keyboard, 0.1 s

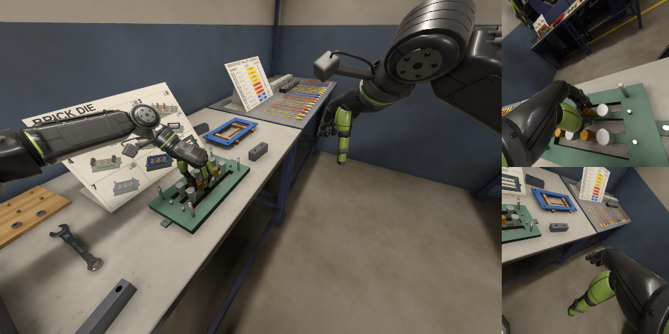R 183 210 348, 0 100 0, 0 0 100, 96, tips 15 -12 123, 21 106 124, 4 106 125, -13 107 122, -28 104 102. L -158 375 395, 5 100 -2, -100 5 8, 12, tips 15 -32 124, 24 -60 126, 6 -60 125, -10 -43 56, -22 -41 51. Base. Camera 441, 0 62 78, 100 0 0

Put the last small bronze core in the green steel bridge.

L> z6 thumb 0 3 0 index 0 -2 0 middle 0 -2 0
